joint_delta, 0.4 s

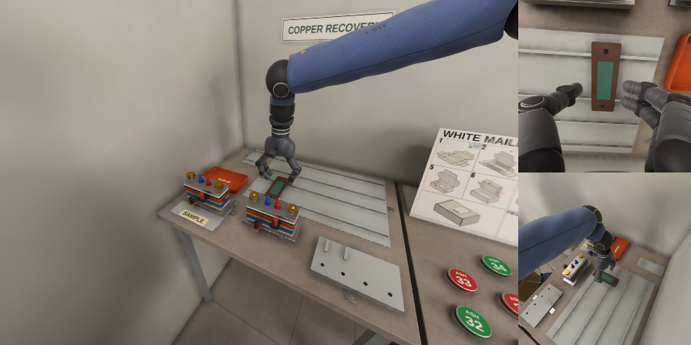R joints 125 17 -117 106 -66 28 107, 716 3 60, 0 0 -100, 35 94 0, 65, tips 0 -50 176, 15 37 165, -15 38 167. Torso joints 441. Base. Head 7 34. Camera 144 7 471, 82 10 -56, 12 -99 0

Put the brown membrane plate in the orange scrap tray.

R494501499504504489503476t500519492i500491494m500490493 B500500500
